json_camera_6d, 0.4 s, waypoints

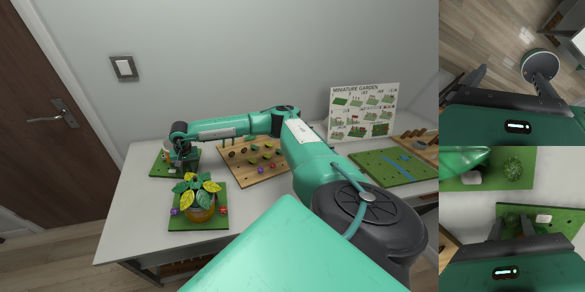R -144 108 727, 0 74 67, -98 12 -14, 38. L -584 312 79, 0 74 67, 79 -41 46, 110. Base. Head -38 42. Camera 600, 0 -74 -67
{"right": {"position": [-0.144, 0.108, 0.727], "rotation": [0.183, 0.661, -0.728, -0.983, 0.120, -0.138], "gripper": 0.038}, "left": {"position": [-0.584, 0.312, 0.079], "rotation": [-0.615, -0.530, 0.584, 0.789, -0.413, 0.455], "gripper": 0.110}, "base": [0.000, 0.000, 0.000], "head": [-0.662, 0.735]}

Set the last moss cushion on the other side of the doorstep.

{"right": {"position": [-0.134, 0.086, 0.708], "rotation": [0.182, 0.661, -0.728, -0.983, 0.120, -0.138], "gripper": 0.038}, "left": {"position": [-0.584, 0.313, 0.079], "rotation": [-0.615, -0.529, 0.585, 0.789, -0.413, 0.455], "gripper": 0.110}, "base": [0.000, 0.000, 0.000], "head": [-0.662, 0.735]}
